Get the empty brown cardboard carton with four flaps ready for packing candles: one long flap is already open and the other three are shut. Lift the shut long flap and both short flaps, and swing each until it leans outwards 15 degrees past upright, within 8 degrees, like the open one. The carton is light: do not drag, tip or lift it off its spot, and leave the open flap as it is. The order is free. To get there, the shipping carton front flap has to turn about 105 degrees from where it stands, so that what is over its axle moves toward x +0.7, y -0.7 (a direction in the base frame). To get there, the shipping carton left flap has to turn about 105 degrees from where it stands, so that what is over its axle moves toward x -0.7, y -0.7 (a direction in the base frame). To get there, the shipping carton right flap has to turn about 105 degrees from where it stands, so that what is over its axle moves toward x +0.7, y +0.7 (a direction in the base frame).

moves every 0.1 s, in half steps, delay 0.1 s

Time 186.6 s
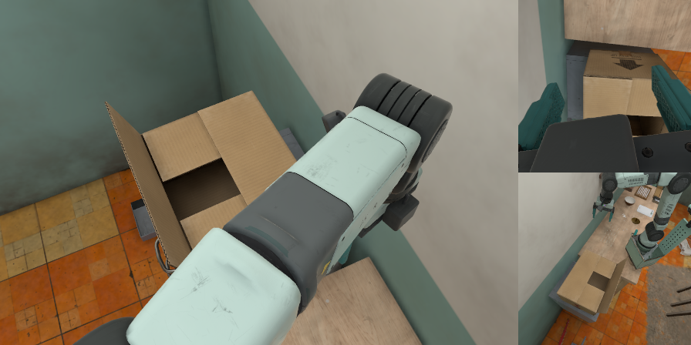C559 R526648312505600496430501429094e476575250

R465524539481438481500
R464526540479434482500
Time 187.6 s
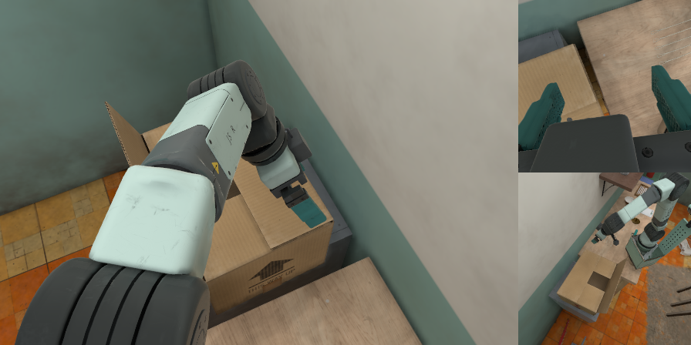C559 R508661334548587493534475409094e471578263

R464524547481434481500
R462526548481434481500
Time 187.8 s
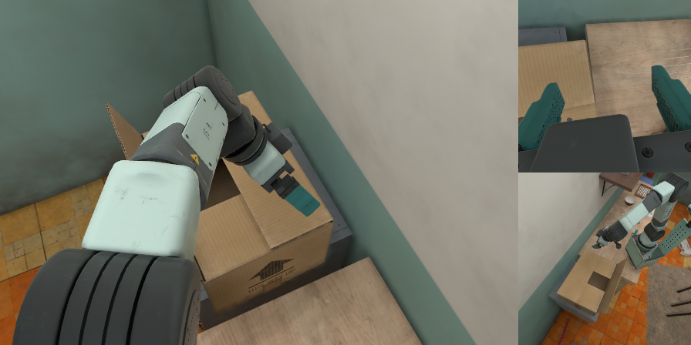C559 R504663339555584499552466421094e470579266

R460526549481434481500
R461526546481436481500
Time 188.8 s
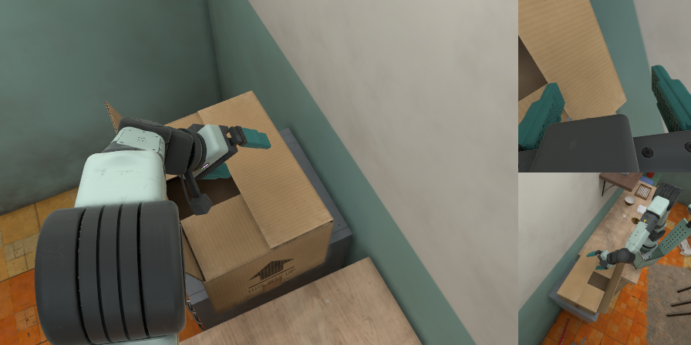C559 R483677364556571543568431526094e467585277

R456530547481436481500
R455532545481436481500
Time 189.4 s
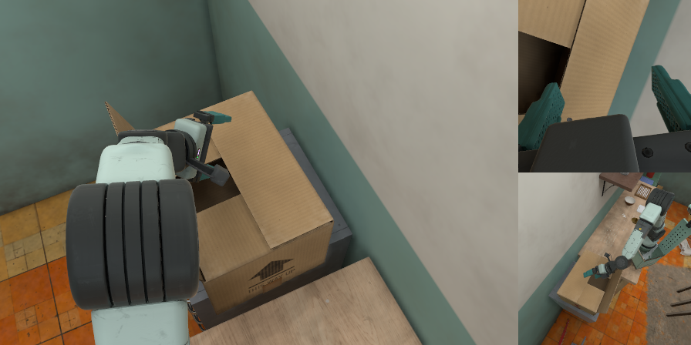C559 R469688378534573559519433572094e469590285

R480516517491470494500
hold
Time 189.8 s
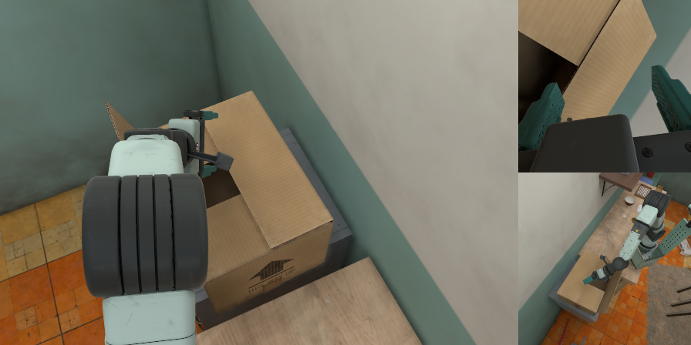C559 R466690380528574561507435576094e470591287

hold
R503512501
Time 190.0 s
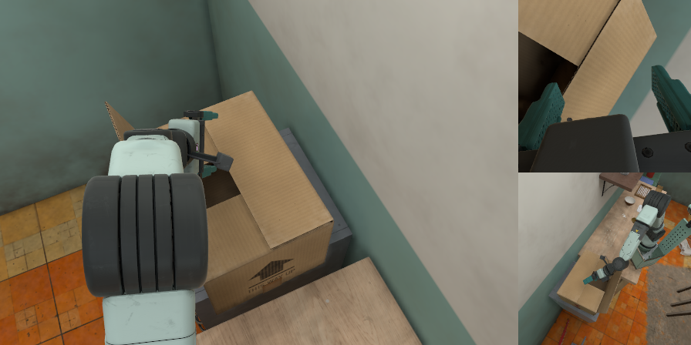C559 R466690380528574561507435576094e470591287

R507532500499500498500
R511556502
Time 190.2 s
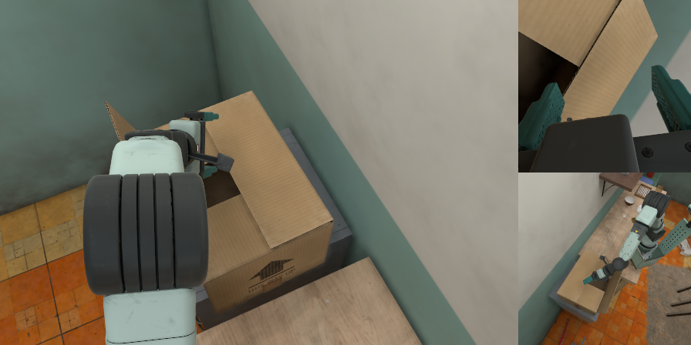C559 R467693380528574561507435576094e470592289

R515572505e515538542
R520568509
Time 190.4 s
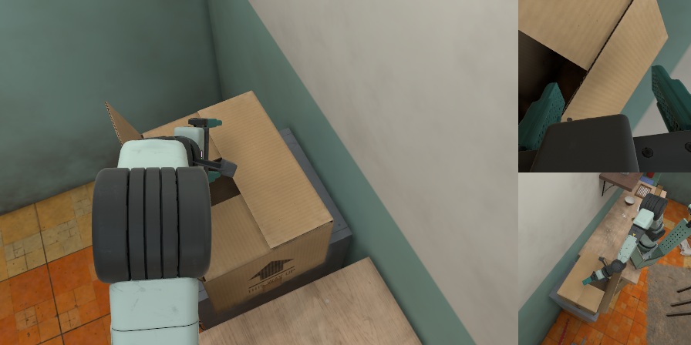C559 R468700380529575560507436576094e471596293

R524558511
R529542515
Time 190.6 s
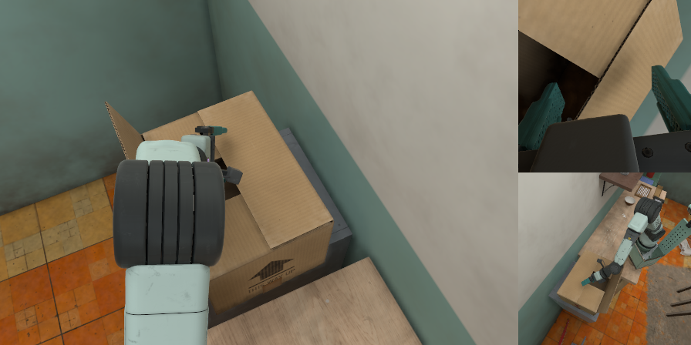C559 R471706382529574560507436576094e473600297

R533524515
R527500513
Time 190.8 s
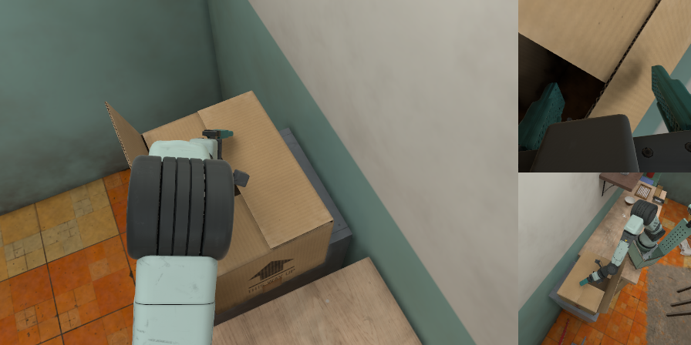C559 R474709383529574560507436576094e475602299

R513476506
R504454502
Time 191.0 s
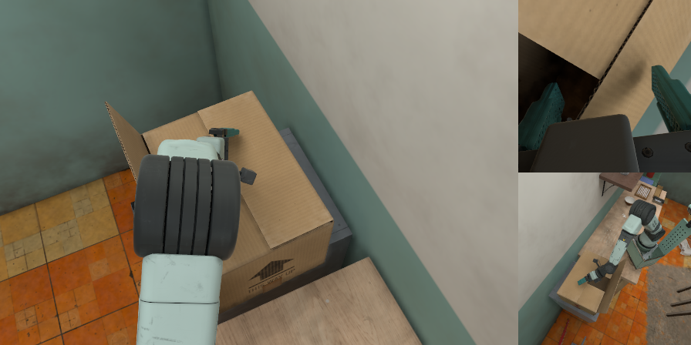C559 R476707384529574560507436576094e475602298

R501438502
R505426504501498497500
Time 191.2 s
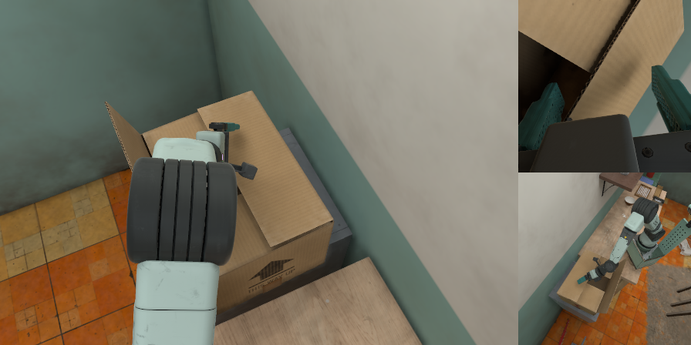C559 R476701384529574560507436576094e474598294

R512414507502496492500
R526410514500494486500
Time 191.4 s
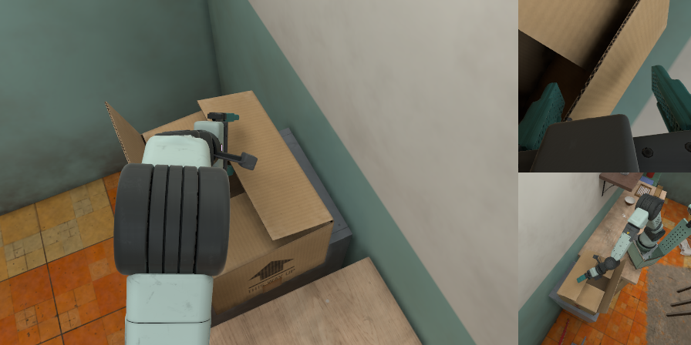C559 R477693385529573561504435576094e473594290

R538410523500492478500
R548424526501492476500
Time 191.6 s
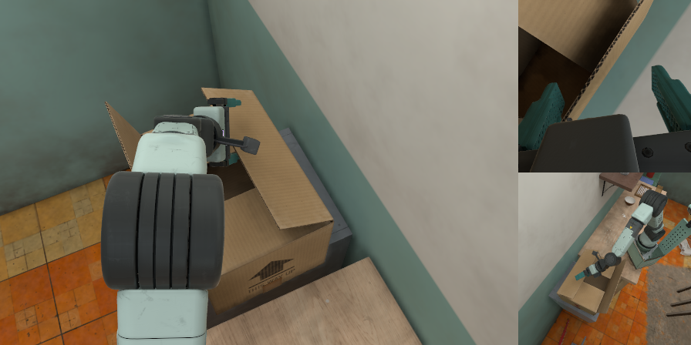C559 R481684387533571562497435576094e473592287

R554434529501490476500
R559454533501490476500
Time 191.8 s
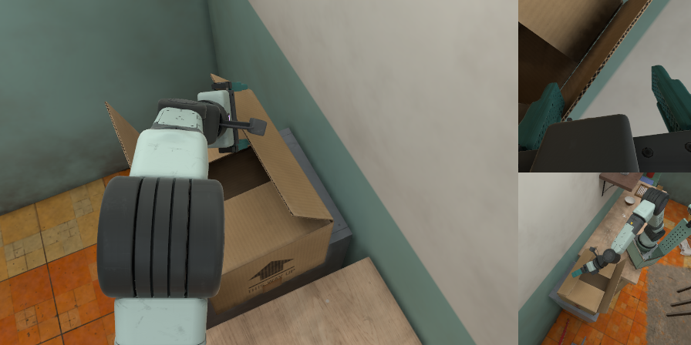C559 R486676390537568563489435576094e474591286

R565466535500490474500
R563480536502490473500
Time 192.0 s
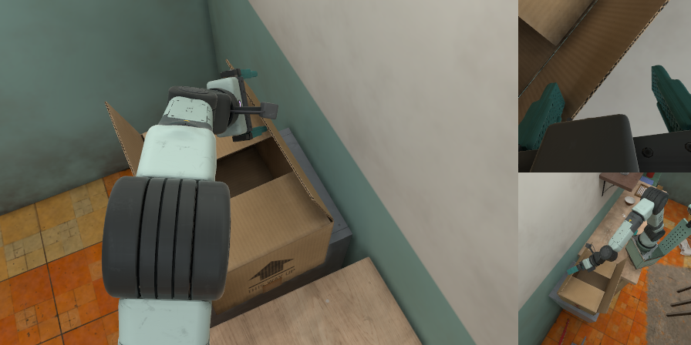C559 R493673393540565565481437575094e475591286

R561490532502492473500
R548502526502492477500
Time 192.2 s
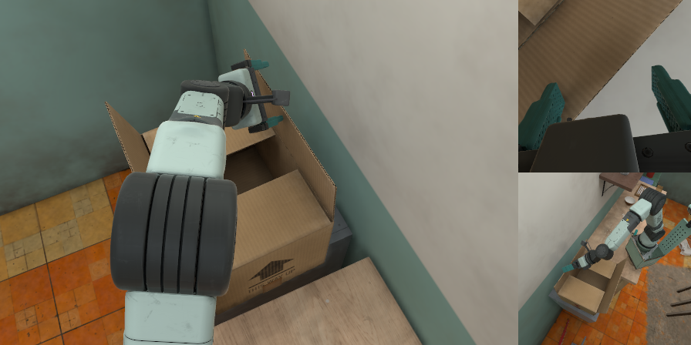C559 R499672397544560566472439574094e476593288

R535506521501494483500
R522506512500496488500
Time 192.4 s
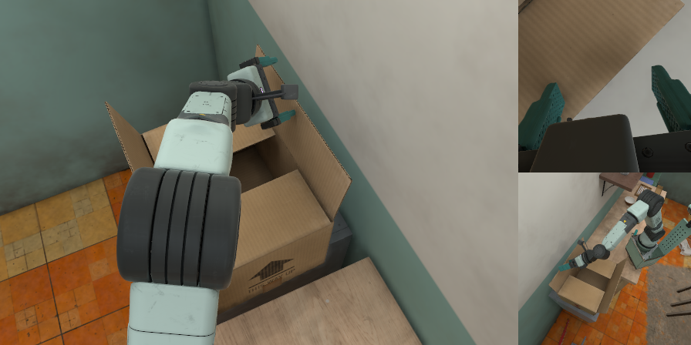C559 R503672399547557568466441573094e477595290

hold
hold
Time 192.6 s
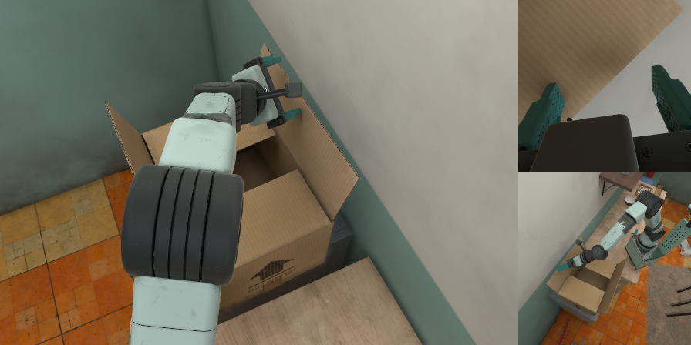C559 R504673399548556568465442573094e477596291

hold
R487502494503504508500
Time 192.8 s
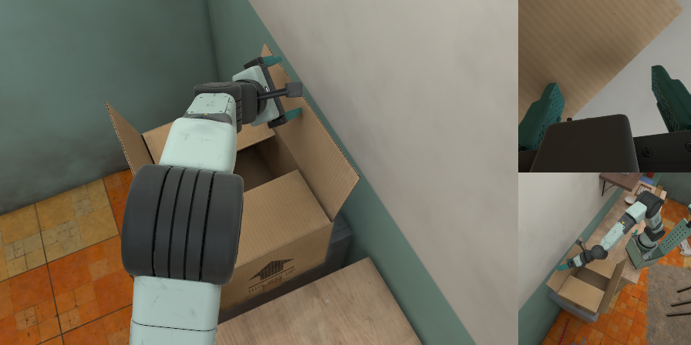C559 R504672399548556568465442573094e477595291

R473504487505508516500
R458508479508512523500
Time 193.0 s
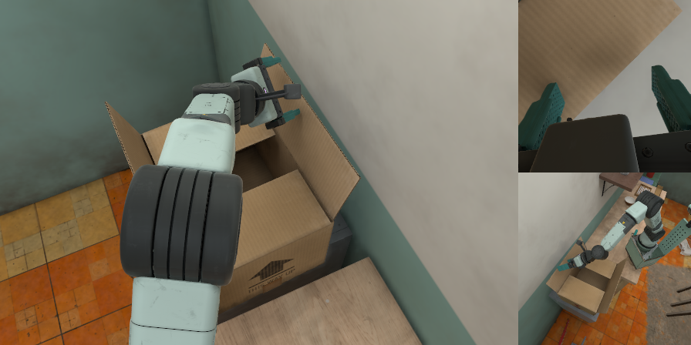C559 R502673398546557568469439573094e476595290

R450514473508516531500
R447518470509518532500
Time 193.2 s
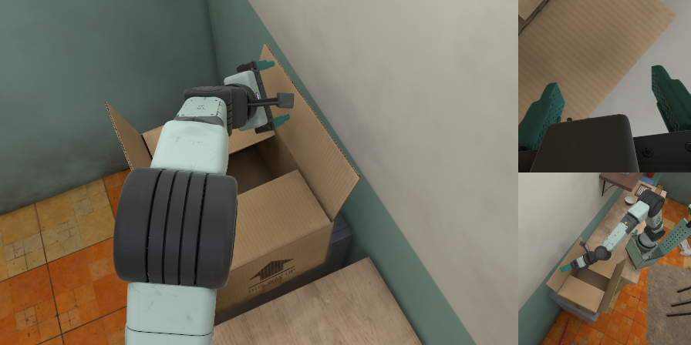C559 R497674396544560567480434572094e475593289

R448522467509518532500
R452528466507516533500
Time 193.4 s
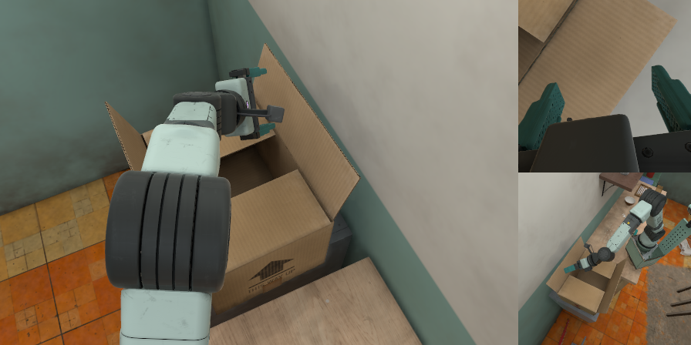C559 R491676392541563566493430571094e474592287

R453534468507516533500e504494491
R462540470507518533500
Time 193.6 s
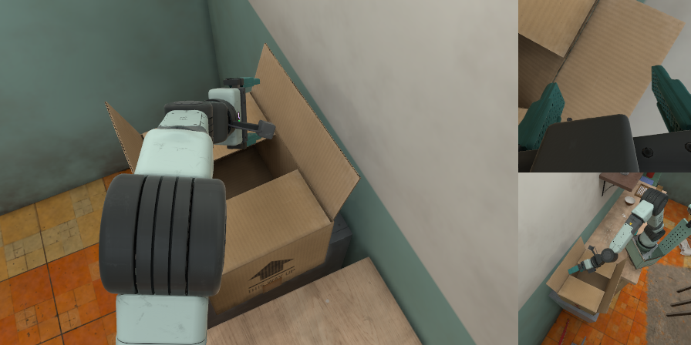C559 R486680389537565566506428569094e474591286

R468546473509518532500
R478542481508514528500
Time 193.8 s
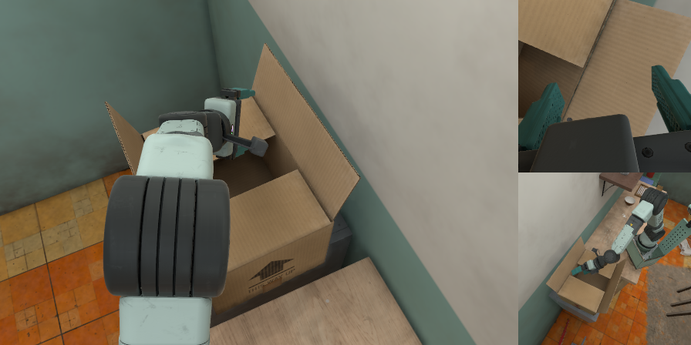C559 R483684386534567566518427566094e475591287

R485536488504510521500
R494522494503506512500
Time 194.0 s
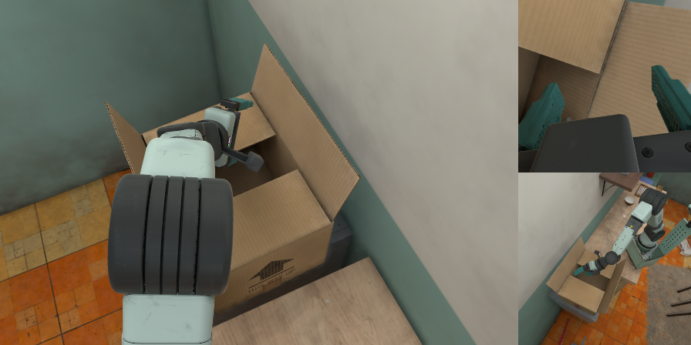C559 R481688385531569566527427563094e475592287

R498508497500502504500
hold
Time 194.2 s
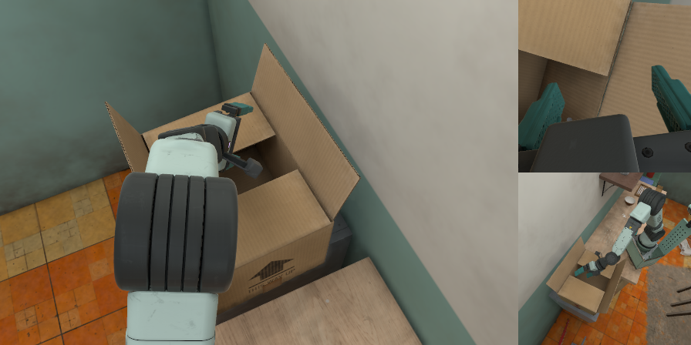C559 R481689384530569566529428563094e476593288

hold
R499524503
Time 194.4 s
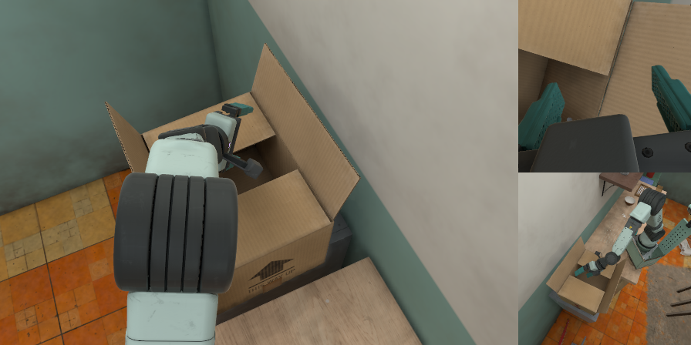C559 R481689384530569566529428563094e476592287

R497548507
R495570510
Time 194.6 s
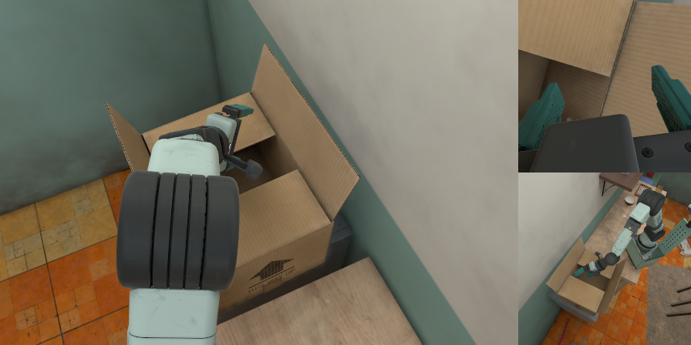C559 R481694385530569565529428563094e477595290

R493574514
R490568518
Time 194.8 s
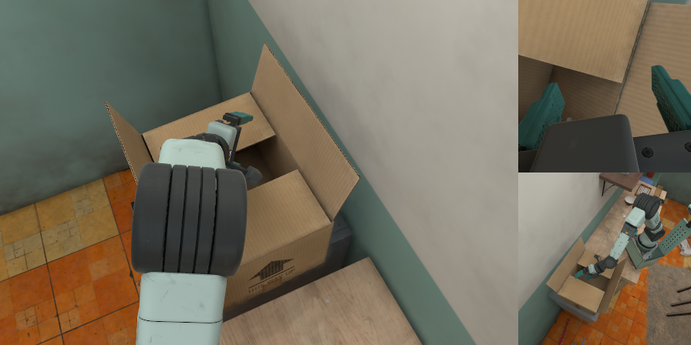C559 R480701386530569565529428563094e478600295

R487556525
R484536531
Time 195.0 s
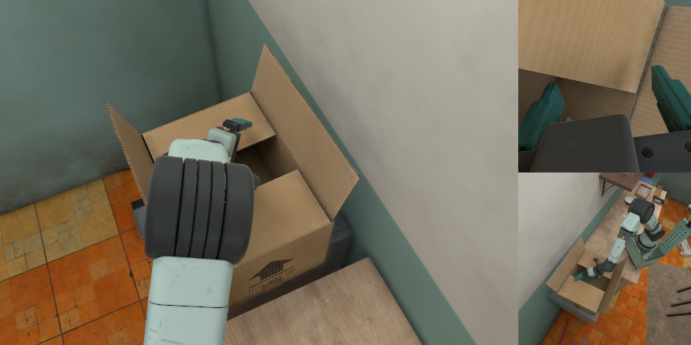C559 R479707389530569565529428563094e478604300

R484516531
R490488521
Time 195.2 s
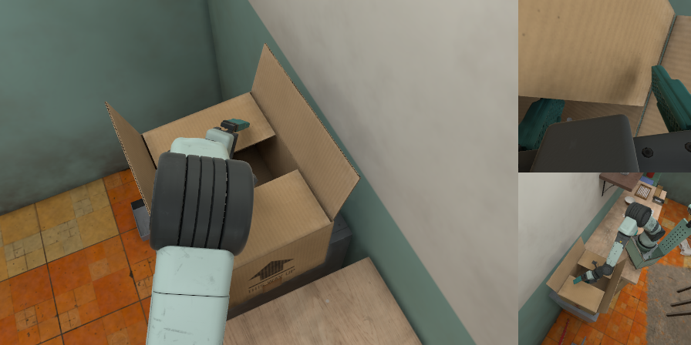C559 R477709392530569566529428563094e477607302

R495468510
R499446503
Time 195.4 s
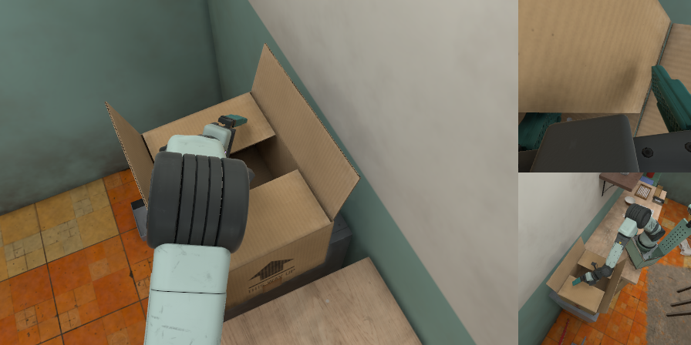C559 R477706393530569566529428563094e476606302

R499434503500502500500
R498418508501506502500
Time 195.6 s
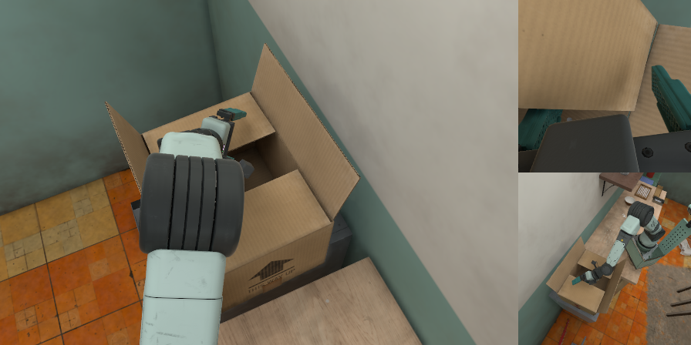C559 R477700393530569565529428563094e475602298

R496408517504512502500
R492408529506520506500
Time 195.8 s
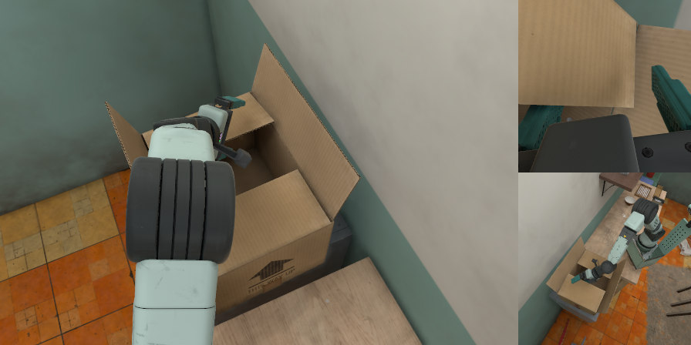C559 R476690395532569565532427561094e473599295

R485414540509526506500
R478426554509528506500
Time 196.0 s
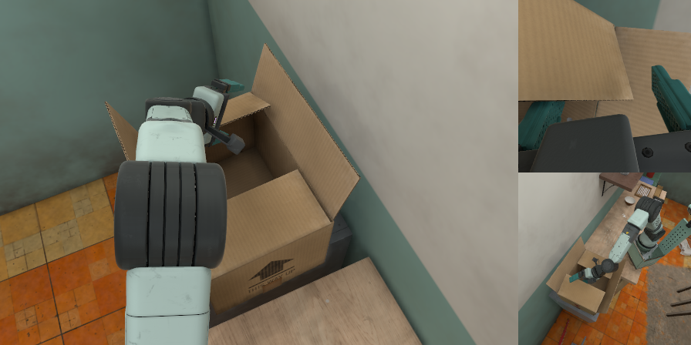C559 R475681399537568564539427555094e471598295

R475440561509528506500
R473454565509528506500
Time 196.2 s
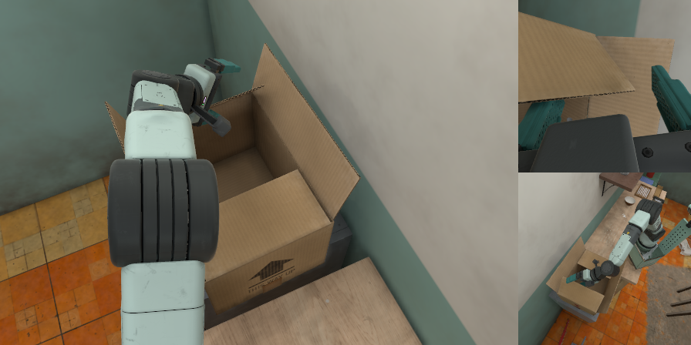C559 R472674407542567561548426547094e469601298

R472464568512530507500
R472480563512530507500
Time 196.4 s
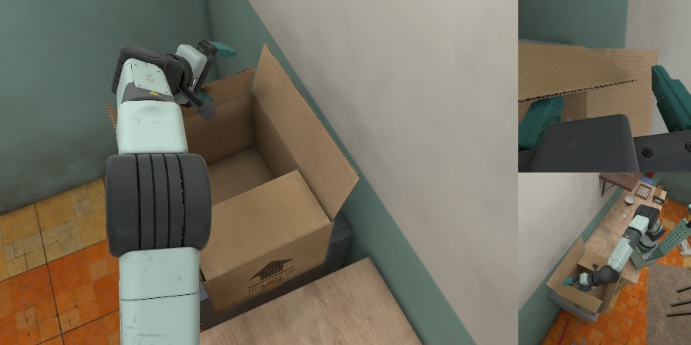C559 R470671412546566559553426541094e465606303

R476492556510528505500
R482498542508524505500
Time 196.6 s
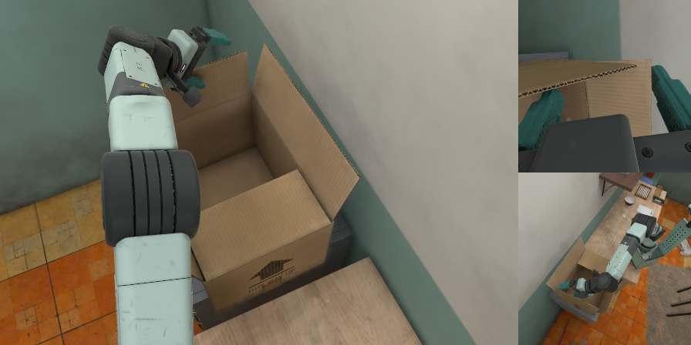C559 R467670418550565557558426533094e461613308

R488502529507518503500
R494502516506510501500
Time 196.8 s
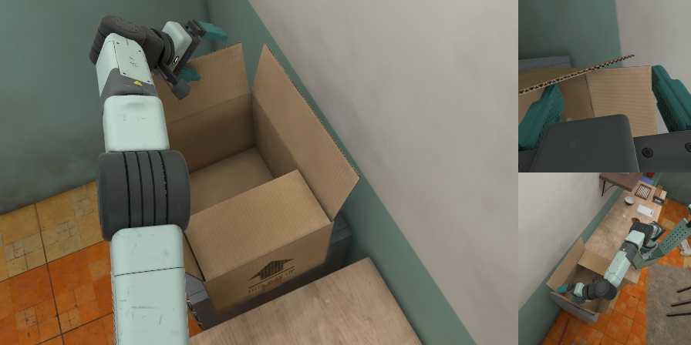C559 R466670421553565554562426527094e458619312

hold
hold
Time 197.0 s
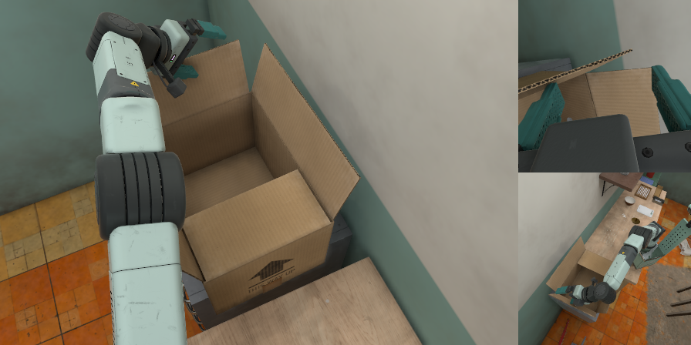C559 R465670422554564554562426526094e457621313

hold
R510502482496506500500
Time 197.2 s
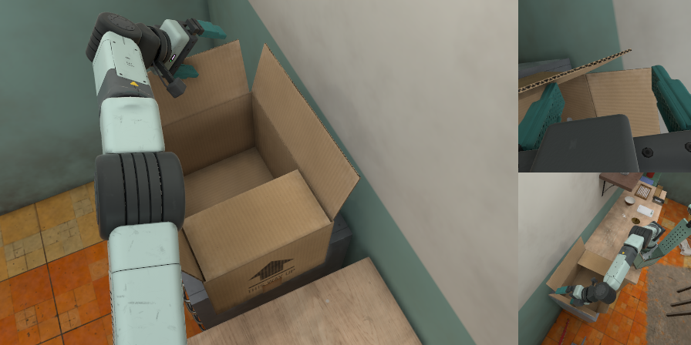C559 R465670422554564554562426526094e457621312

R522506460492514498500
R533512436487522499500e516476488
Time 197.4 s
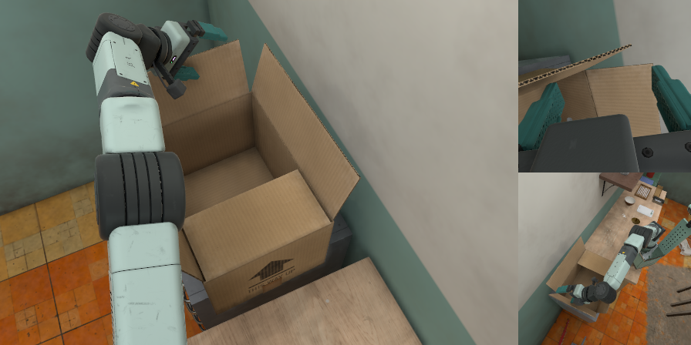C559 R467671418557565550563426525094e457619311

R538518421483528499500
R543520415480532498500
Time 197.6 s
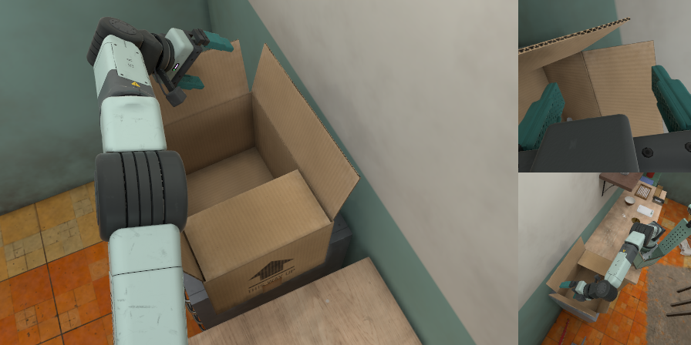C559 R471673410561568541565428523094e459616310

R542524417482532497500
R544526413480532498500
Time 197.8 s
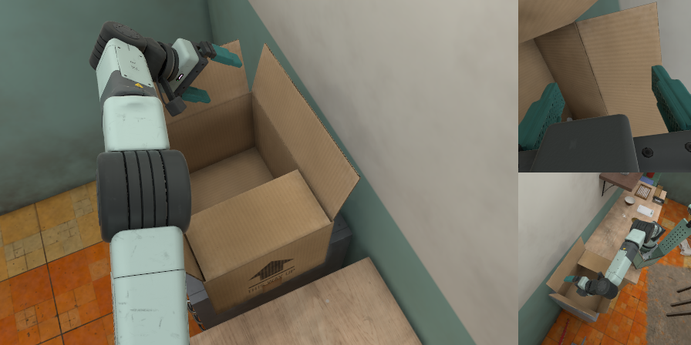C559 R475675402566569529567428520094e460614309

R544528413480532498500
R542532414480532498500
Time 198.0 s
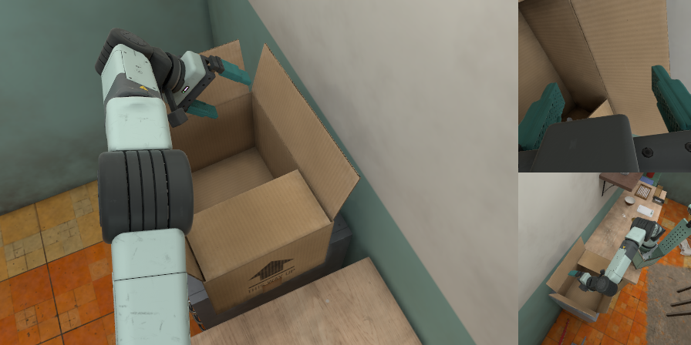C559 R480678393568571518568429518094e462612308

R541534415480534498500
R538538419480534498500
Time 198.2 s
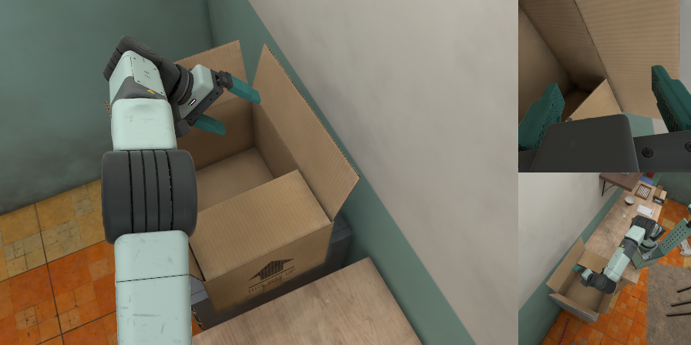C559 R484681384570571505570430514094e463612307

R536542422480532498500
R527540438485526498500
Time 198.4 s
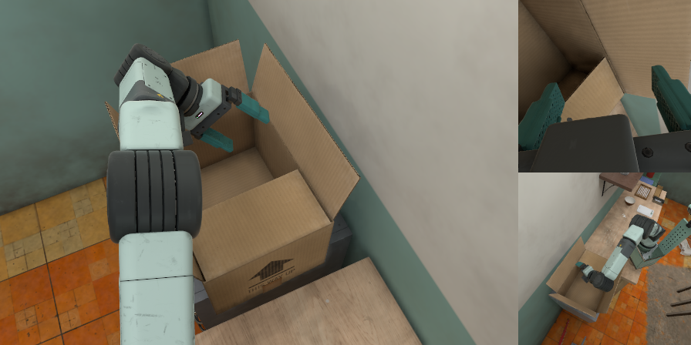C559 R487685376571570492571430511094e465613308

R520534457487520499500
R509520477
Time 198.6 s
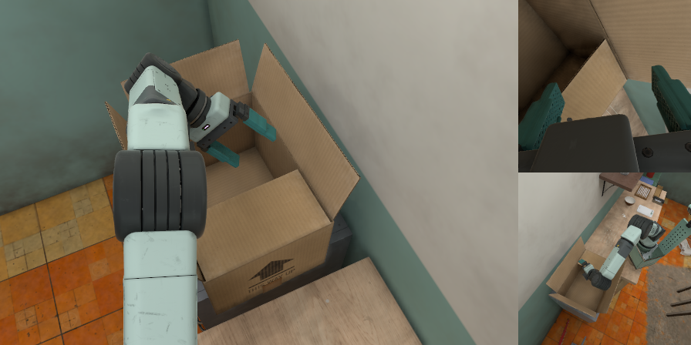C559 R490689371570569484571430509094e466614309

hold
hold
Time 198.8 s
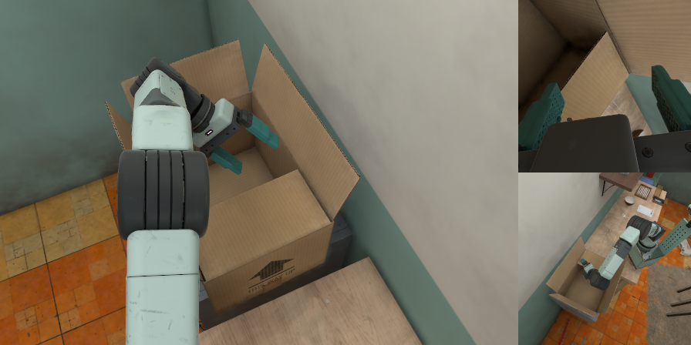C559 R490690370570569482571430509094e466614309

hold
R499524498500502500500e507512507
